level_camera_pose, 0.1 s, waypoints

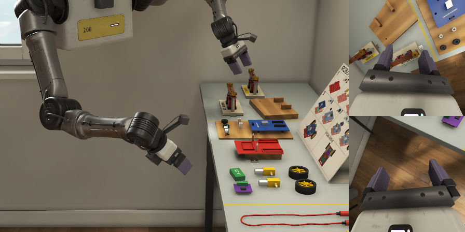R 4 652 1384, 51 74 44, 61 5 -79, 94. L 268 533 2001, 47 88 -5, -61 27 -74, 62. Base. Camera 1557, 0 35 94, 100 0 0
R501663596551574544561505421094 L567633750547588495439527426062 B500500500

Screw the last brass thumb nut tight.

L568632750552585493441530425093
